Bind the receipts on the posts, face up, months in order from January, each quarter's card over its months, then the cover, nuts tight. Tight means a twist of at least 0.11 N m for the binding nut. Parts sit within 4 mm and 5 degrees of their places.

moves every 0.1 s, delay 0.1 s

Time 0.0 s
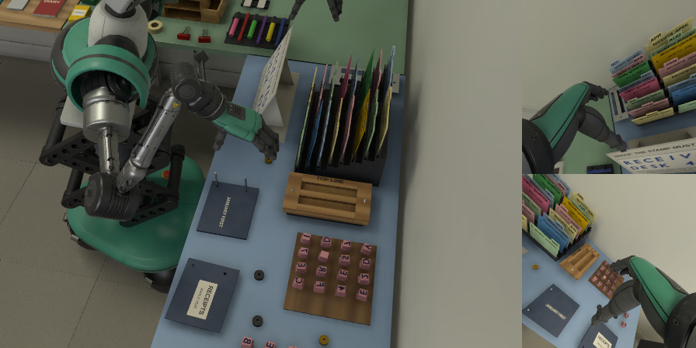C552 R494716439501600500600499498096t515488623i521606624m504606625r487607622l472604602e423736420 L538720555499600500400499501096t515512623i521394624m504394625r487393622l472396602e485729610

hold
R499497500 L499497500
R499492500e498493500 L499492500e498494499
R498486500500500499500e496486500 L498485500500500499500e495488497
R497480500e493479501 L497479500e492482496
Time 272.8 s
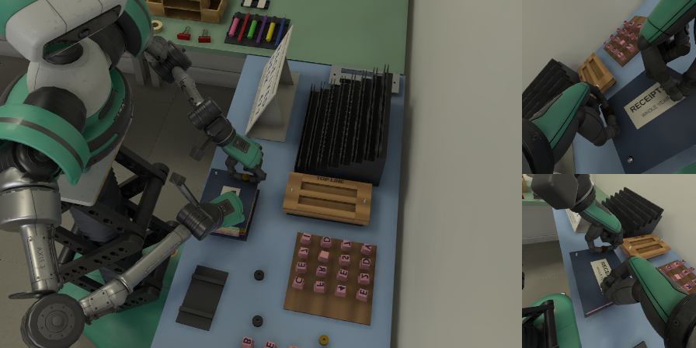C552 R478776436477591534582500557000t516543623i524550625m505544621r490543556l478542551e414721343 L493779464500600500406500533007t521469606i518438607m507455563r490458556l478458551e439753549

L502501499500504500500t497486493i503513493r500499500
L502501499500505500500
L502501499500505500500
L502501500501504500500
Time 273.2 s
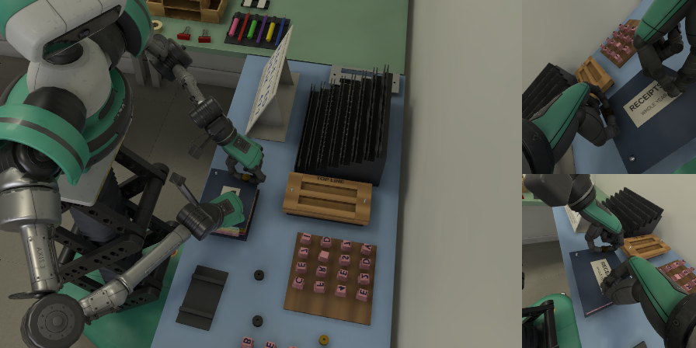C552 R478776436477591534582500557000t516543623i524550625m505544621r490543556l478542551e414721343 L493779464500600500408500539008t520469607i520438607m507455563r490457556l478458551e440753550

L502501500501504500500
L502502500500506500500
L502502500500509500500
L502502500500510501500
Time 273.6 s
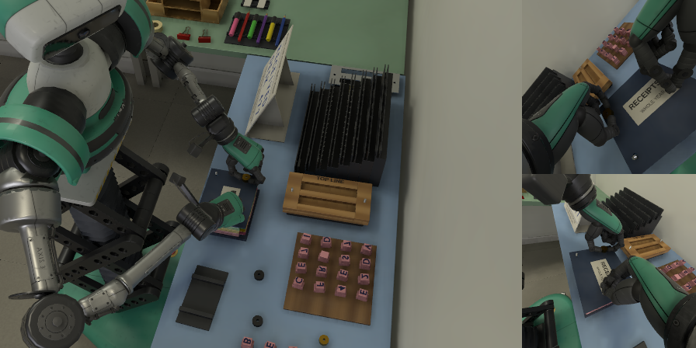C552 R478776436477591534582500557000t516543623i524550625m505544621r490543556l478542551e414721343 L493779463500600500411500546007t519469606i520438607m507455563r490457556l478459551e441751552

L502501501500508500500
L503501502500505500500
L503501502500504500500
L503501502500504500500
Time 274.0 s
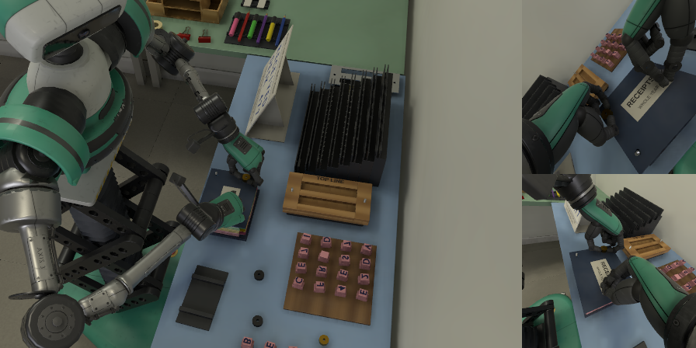C552 R478776435477591534582500557000t516543623i524550625m505545621r490543556l478542551e414721343 L493779463500600500416500554006t519468606i520439607m507455563r490457556l478459551e441750554

L503501502500504500500
L503501502500505500500
L503501501501508500500
L503501501501509500500
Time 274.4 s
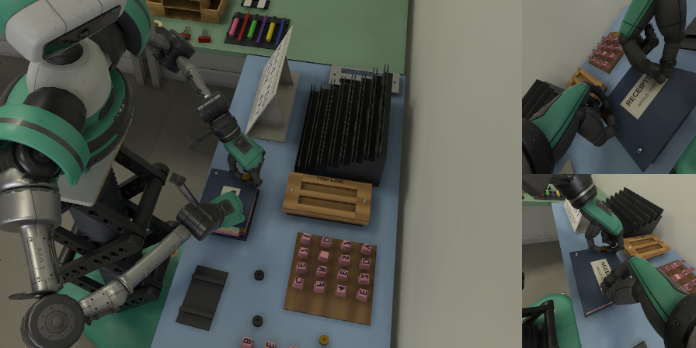C552 R478776435477591534582500557000t516543623i524550625m505544621r490543556l478542551e414721343 L493779463500600500420500561006t520468606i520439607m507455563r490457556l478459551e442748555

L504501502500506500500
L504501502
L504501502500501500500
hold
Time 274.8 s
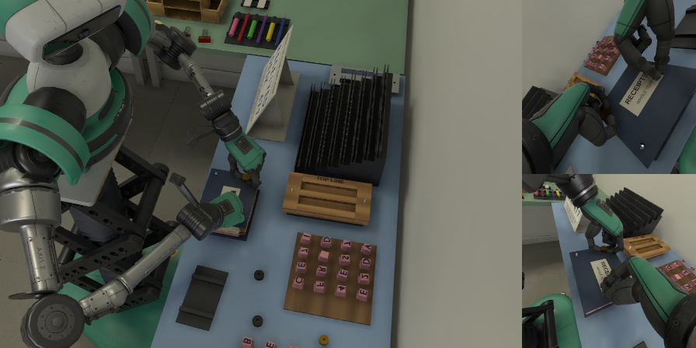C552 R478776436477591534582500557000t516543623i524550625m505545621r490543556l478542551e414721343 L493779463500600500424500565006t520468606i520439607m507455563r490457556l478459551e443747556

hold
L501500500
hold
hold
Lt498484492i501514492
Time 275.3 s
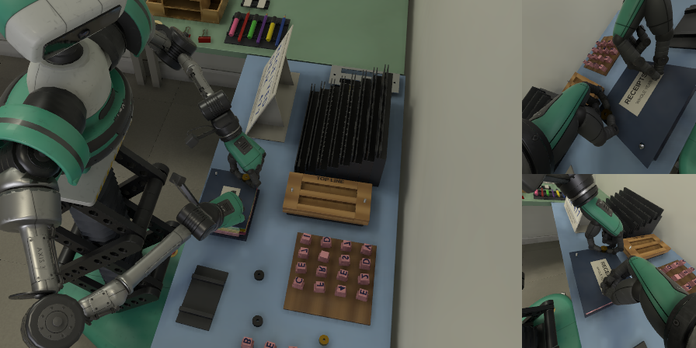C552 R478776436477591534582500557000t516543623i524550625m505544621r490543556l478542551e414721343 L493779463500600500424500565006t519468607i520439607m507455563r490457556l478459551e443748556

L501500500
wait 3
Lt499487493i501513492
Lt499494497i500506497
Lt500501500i501500500
Li500499500
Lt500502500i501498500
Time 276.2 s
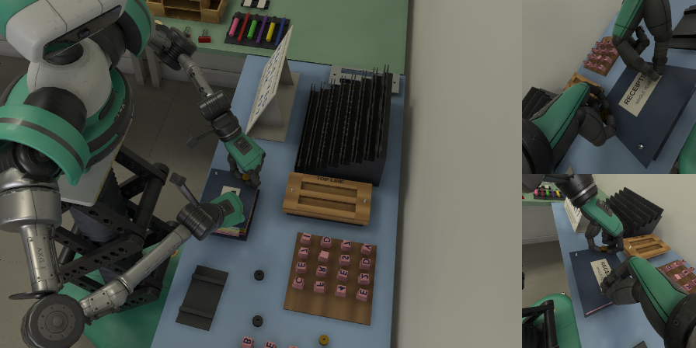C552 R478776436477591534582500557000t516543623i524550625m505544621r490543556l478542551e414721343 L493779463500600500424500565006t519468607i520439607m507455563r490457556l478459551e443748556

Lt500503501i500497500
Lt499505500i500495500m500500501
Lt499506500i499495500m500501505r500502504l500501501
Lt499503499i498497500m500501506r500501504l501502505
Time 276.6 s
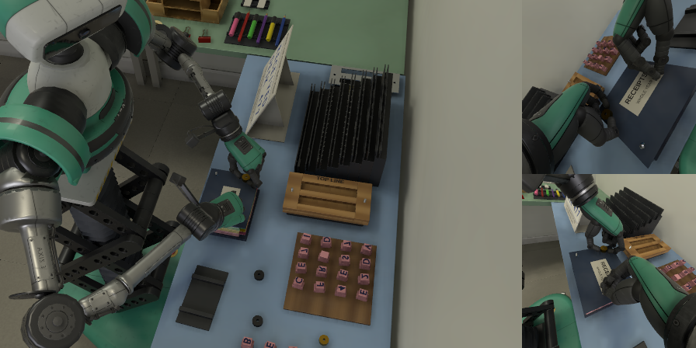C552 R478776436477591534582500557000t516543623i524550625m505544621r490543556l478542551e414721343 L493779463500600500424500565014t518474607i519434607m507455564r490458557l478459551e443747556

Lm500500506r500501507l500501504
Lm500500506r500501505l501501506
L502500501m500501505r500501505
L504501502r500500502l501501504
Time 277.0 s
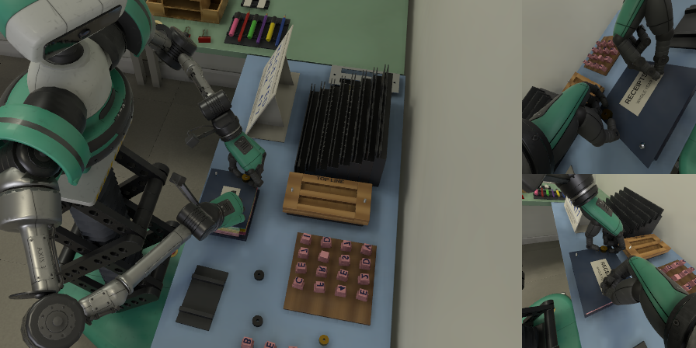C552 R478776435477591534582500557000t516543623i524550625m505544621r490543556l478542551e414721343 L493779463500600500424500565015t518475606i518433607m507456573r490460564l479461558e443747556

L504501502r500500501l500500502
Lr500500501
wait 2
L501500500t500499500m500500501
L502500500t500497500i500502501
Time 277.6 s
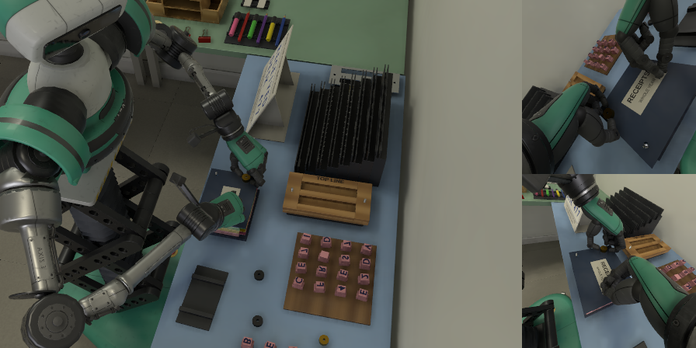C552 R478776435477591534582500557000t516543623i524550625m505544621r490543556l478542551e414721343 L494780464500600500424500565014t518474606i518433607m507457574r490460566l478461560e443747557

Lt500495500i500504501
Li500505500
Lt499501500i500505500
Li501505500
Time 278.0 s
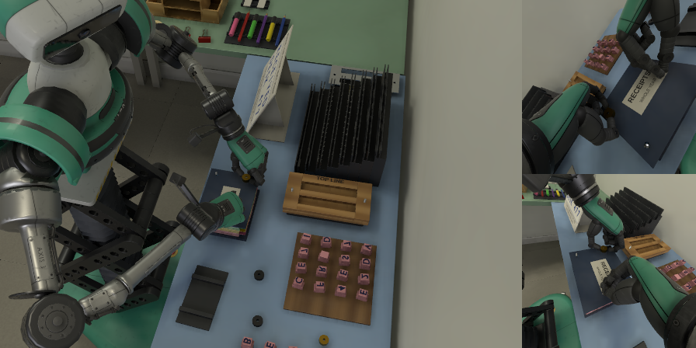C552 R478776436477591534582500557000t516543623i524550625m505544621r490543556l478542551e414721343 L494779464500600500424500565010t517472607i518438608m507457574r490460566l478461560e443747557

Li501505500
Lt500498499i500501499
Lt501494498i501504497m500500498r500500498l501500498
Lt501490496i501507495m500500497r500500497
Lt501492497m500500497r500500497l501500497
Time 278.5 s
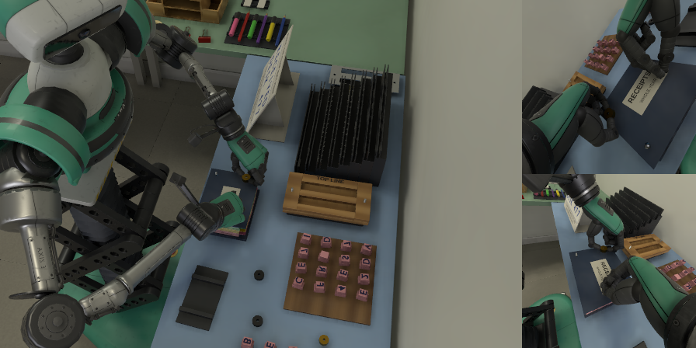C552 R478776436477591534582500557000t516543623i524550625m505544621r490543556l478542551e414721343 L494780464500600500424500565008t517471606i518440608m507457573r490460565l479461559e443747557

L501500499500501500500t500494497i501507496m500500497r500500497
L501500499500504500500t501494497i502509496m500500497r500500497l501500497
L502500499500507500500t501493496i502510495m500500497r500500497
L502500499500509500500m500500497r500500497l500500498
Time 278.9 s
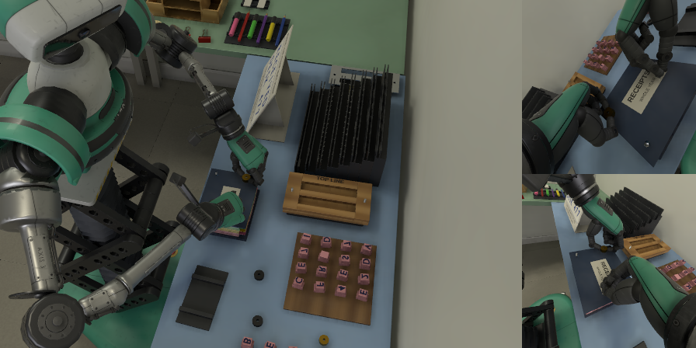C552 R478776436477591534582500557000t516543623i524550625m505544621r490543556l478542551e414721343 L494779464500600500427500568007t518470607i518439608m507457569r490460561l479461555e444746558

L501500499500510500500m500500497r500499497l500500498
L501500499500510500500m500500497l500499498
L502500499500510500500
L502500499500510500500t498494496i502509495m500499497r500499498l500499499
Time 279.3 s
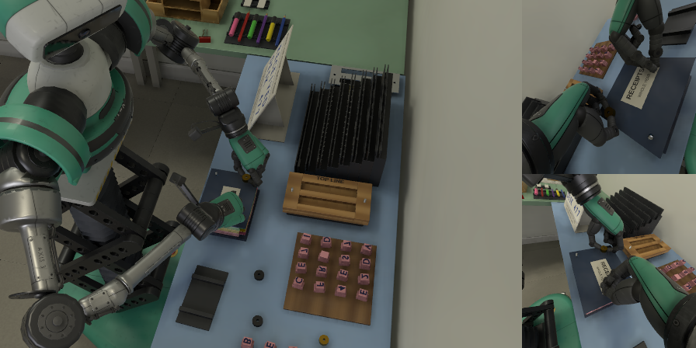C552 R478776436477591534582500557000t516543623i524550625m505544621r490543556l478542551e414721343 L494779464500600500437500577007t519470607i518439608m507456565r490459558l479460553e445744560

L502500499500510500500t497493496i502510495l500499499
L502500499500510500500l500499499
L502500499500510500500m500499499r499499499l500499499
L502500499500510500500
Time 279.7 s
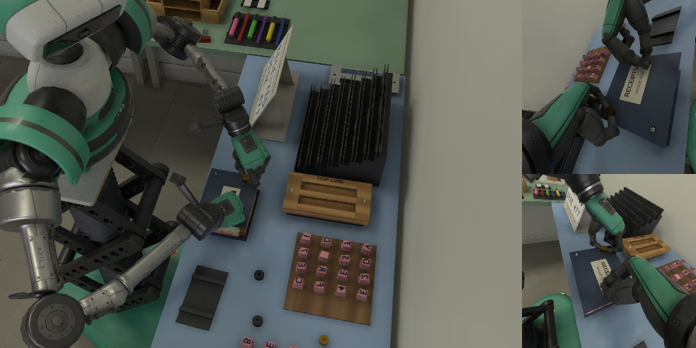C552 R478776436477591534582500557000t516543623i524550625m505544621r490543556l478542551e414721343 L494779464500600500448500586007t520470607i518439608m507455563r490458557l478459551e447741561

L502500499500510500500
L503501499501510501500
L503501500500509500500
L503500500500506500500
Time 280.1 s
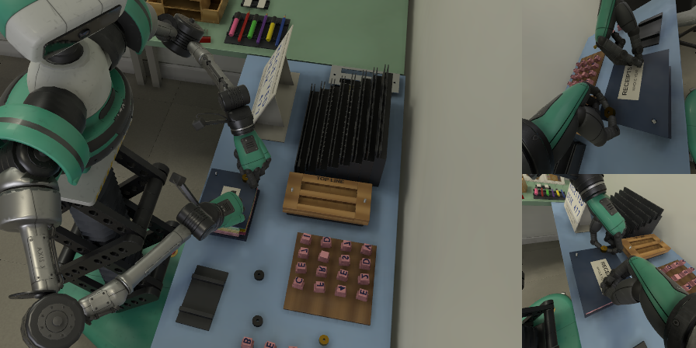C552 R478776436477591534582500557000t516543623i524550625m505544621r490543556l478542551e414721343 L495779464500600500460500592008t521470607i518439608m507455562r490458556l478458551e449740561

hold
Lt494492495
hold
Lt496490494i503512493
Lt497485491i503517489m500500501
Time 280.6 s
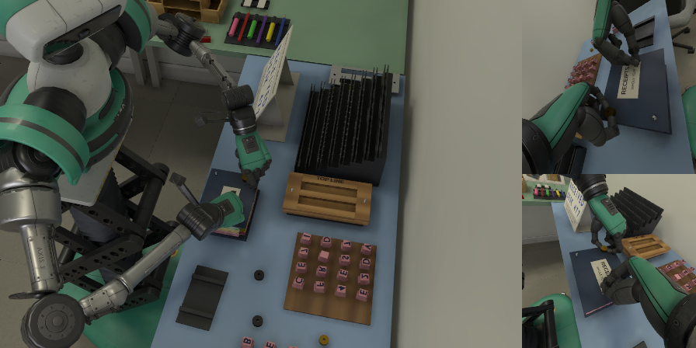C552 R478776436477591534582500557000t516543623i524550625m505544621r490543556l478542551e414721343 L495779464500600500464500593008t519470607i518439608m507455562r489458556l478458551e449740561

L502501499500501500500i503518489r500499500
L500501499500503500500t499485491
L500501499501506500500
L501501499501508500500
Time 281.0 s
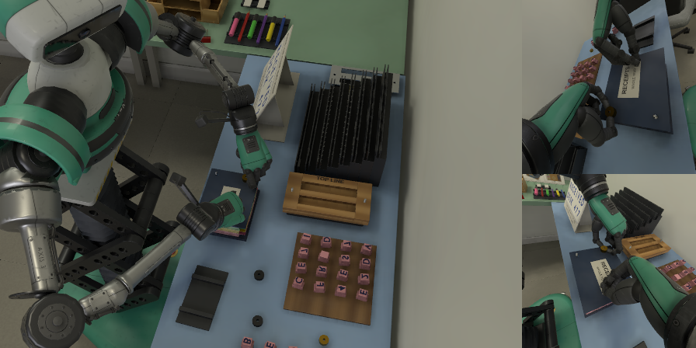C552 R478776436477591534582500557000t516543623i524550625m505544621r490543556l478542551e414721343 L495779464500600500466501594007t516470607i519439608m507455563r490457556l478458551e450739561

L501501499500508501500
L501501500500507501500
L501501500500507500500
L501501499501508500500
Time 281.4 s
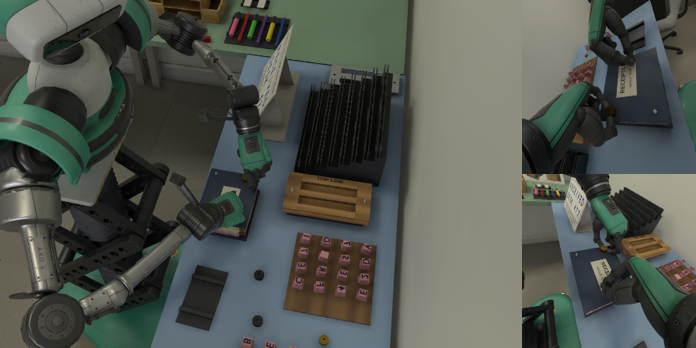C552 R478776436477591534582500557000t516543623i524550625m505544621r490543556l478542551e414721343 L495779464500600500476500597007t517469607i518439608m507455563r490457556l478458551e452739561

L501501500500508500500
L499501500500508500500t503483490i504520488m500500499
L499500500500507500500
hold
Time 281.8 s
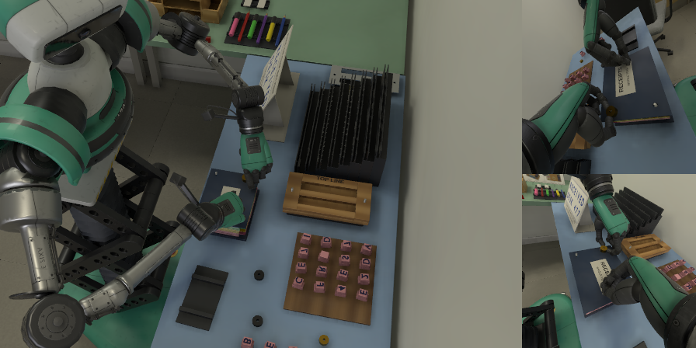C552 R478776435476591534582500557000t516543623i524550625m505544621r490543556l478542551e414721343 L496779464500600500487500599005t515468606i518440608m507455563r490457556l478458551e453738560

L499501500
hold
hold
L500500500500500500500
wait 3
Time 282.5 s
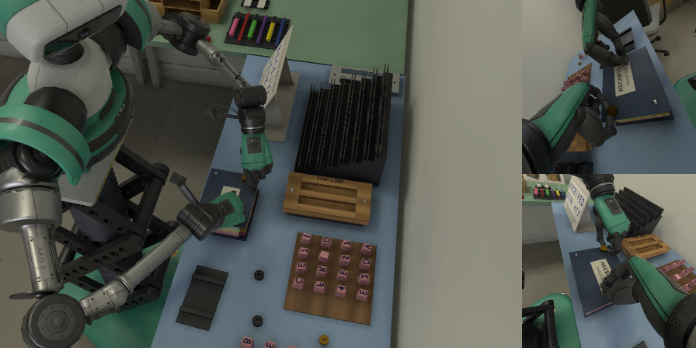C552 R478776436476591534582500557000t516543623i524550625m505544621r490543556l478542551e414721343 L496779464500600499489501599004t516467607i518441609m507455562r490457556l478458551e453738560

Lt502485491i504517489
R498506499 Lt501493497i502508496
Lt500501500i500499500
hold
Lt500503500i499498500
Lt500503500i499498500
Lt500504500i499496500
